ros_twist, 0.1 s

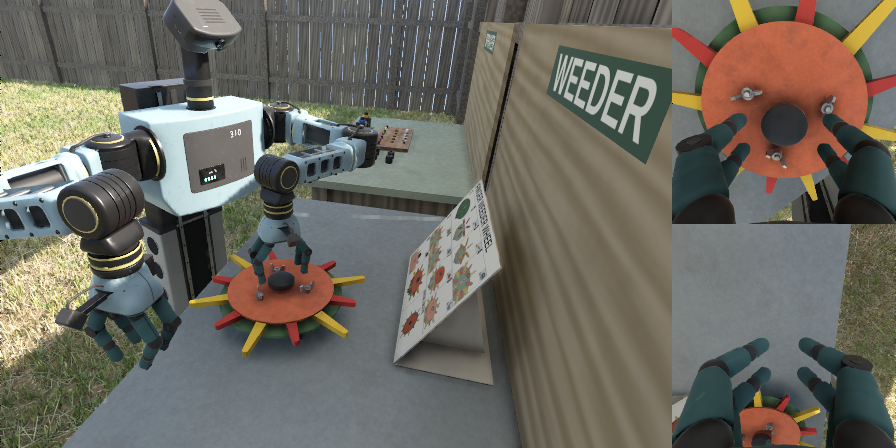R 434 -408 198, 2 -1 -100, -92 -39 -1, 30, tips 19 -23 131, 19 23 131, -19 23 131, -19 -23 131. L 367 -64 126, 0 0 -100, -43 -90 0, 79, tips 19 48 132, 19 -47 132, -19 -47 131, -19 47 131. Base. Camera 898 -578 619, -53 71 -46, 79 61 3

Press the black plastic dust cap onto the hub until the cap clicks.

right_twist: {linear: {x: 0.000, y: 0.000, z: 0.000}, angular: {x: 0.00, y: 0.00, z: 0.00}}
right_gripper: {position: 0.029}
right_thumb: {thumb_x: 0.000, thumb_y: 0.000, thumb_z: 0.000}
right_index: {index_x: 0.000, index_y: 0.000, index_z: 0.000}
right_middle: {middle_x: 0.000, middle_y: 0.000, middle_z: 0.000}
right_ring: {ring_x: 0.000, ring_y: 0.000, ring_z: 0.000}
left_twist: {linear: {x: -0.077, y: 0.077, z: 0.175}, angular: {x: 0.00, y: 0.00, z: 0.00}}
left_gripper: {position: 0.085}
left_thumb: {thumb_x: 0.000, thumb_y: 0.000, thumb_z: 0.000}
left_index: {index_x: 0.000, index_y: 0.000, index_z: 0.000}
left_middle: {middle_x: 0.000, middle_y: 0.000, middle_z: 0.000}
left_ring: {ring_x: 0.000, ring_y: 0.000, ring_z: 0.000}
cmd_vel: {linear: {x: 0.000, y: 0.000}, angular: {z: 0.00}}
